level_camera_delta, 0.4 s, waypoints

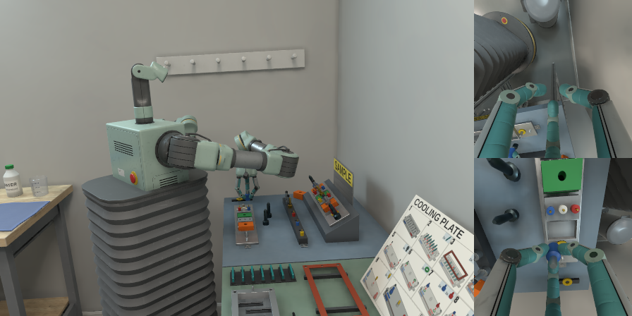R 15 568 1561, 0 100 -1, -84 0 54, 15, tips 0 -15 146, 14 9 146, -13 8 146. L -241 518 1771, 0 100 0, -31 0 95, 23, tips 0 20 147, 17 -10 147, -17 -10 146. Base. Camera 1502, -1 25 97, 100 6 0

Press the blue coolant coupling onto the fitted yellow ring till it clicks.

R480524530501493500509t500528481i466480472m534479470 L501500499500501500501t500500499i501500501m499499501 B500500500
